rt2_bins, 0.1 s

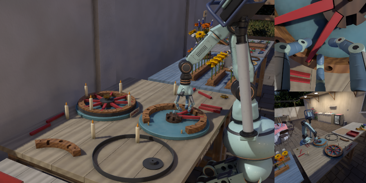R 250 148 64, -8 4 -100, 92 -38 -9, 39, tips 0 -28 146, 23 14 146, -23 14 146. Base. Camera -268 1702 753, 45 -83 -34, -88 -48 1

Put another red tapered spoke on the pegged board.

0 129 110 133 129 127 139 184 128 128 128 128 128 128 128 128 128 128 128 128
